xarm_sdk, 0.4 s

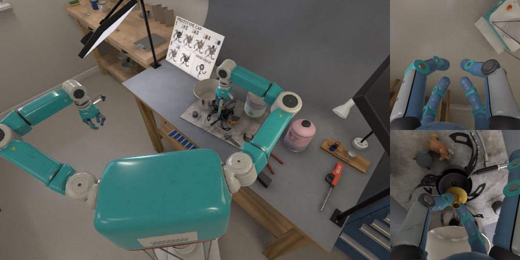R 473 -297 978, 0 0 -100, 44 90 0, 7, tips 0 -10 123, 86 0 116, 0 9 123, -80 0 119. L 418 331 995, 0 0 -100, 0 -100 0, 25, tips 0 19 123, 19 0 123, 0 -19 123, -19 0 123. Base. Camera -258 -107 1737, 61 -3 -79, -11 -99 -5
right.set_servo_cartesian([473.1, -297.0, 977.6, 179.8, -0.1, 153.6])
right.set_gripper_position(44)
right.move_thumb(0.0, -10.5, 122.6)
right.move_index(86.1, 0.0, 116.4)
right.move_middle(0.0, 9.5, 123.3)
right.move_ring(-80.3, 0.0, 119.4)
left.set_servo_cartesian([417.8, 330.7, 995.2, 180.0, 0.1, 0.1])
left.set_gripper_position(172)
left.move_thumb(0.0, 19.4, 123.4)
left.move_index(19.4, 0.0, 122.8)
left.move_middle(0.0, -19.5, 122.8)
left.move_ring(-19.4, 0.0, 122.8)
base.move(0.0, 0.0, 0.0)

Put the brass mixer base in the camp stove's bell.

right.set_servo_cartesian([472.5, -300.4, 944.5, 179.8, -0.1, 153.6])
right.set_gripper_position(0)
right.move_thumb(0.0, -6.0, 120.5)
right.move_index(82.6, 0.0, 118.7)
right.move_middle(0.0, 2.6, 119.6)
right.move_ring(-80.4, 0.0, 119.3)
left.set_servo_cartesian([417.9, 330.6, 995.2, 180.0, 0.1, 0.1])
left.set_gripper_position(174)
left.move_thumb(0.0, 19.5, 123.4)
left.move_index(19.7, 0.0, 122.9)
left.move_middle(0.0, -19.8, 122.9)
left.move_ring(-19.7, 0.0, 122.9)
base.move(-0.1, 0.0, 0.0)
